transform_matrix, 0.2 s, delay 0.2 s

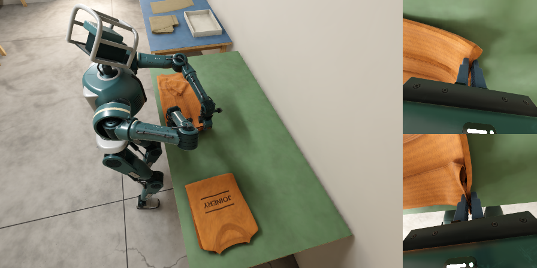R 298 -45 873, 0 13 -99, 11 -99 -13, 8. L 478 -29 873, -2 12 -99, 8 -99 -12, 8. Base. Camera 286 -869 1943, 12 59 -80, 99 -16 3
right matrix: 0.994 0.108 -0.003 0.298 0.107 -0.986 0.128 -0.045 0.011 -0.128 -0.992 0.873; gripper: 0.008
left matrix: 0.997 0.079 -0.016 0.478 0.081 -0.990 0.118 -0.029 -0.006 -0.119 -0.993 0.873; gripper: 0.008
base: 0.000 0.000 0.000

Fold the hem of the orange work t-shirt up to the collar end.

right matrix: 0.994 0.109 -0.004 0.296 0.108 -0.986 0.128 -0.023 0.010 -0.127 -0.992 0.940
left matrix: 0.997 0.080 -0.019 0.476 0.082 -0.990 0.119 -0.006 -0.009 -0.120 -0.993 0.940; gripper: 0.007
